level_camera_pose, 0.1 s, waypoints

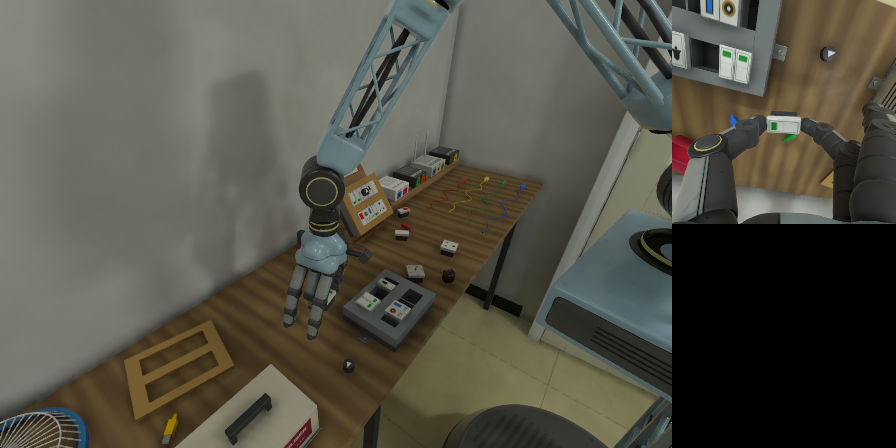R -30 521 540, 0 100 0, -49 0 -87, 41, tips 0 -34 176, 30 108 170, 0 31 178, -30 104 172. Camera 1431, -1 53 85, 100 2 0
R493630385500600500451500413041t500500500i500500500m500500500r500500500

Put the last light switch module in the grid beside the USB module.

R508628387500600500408500462026t500505499i500498501m500493498r500495502
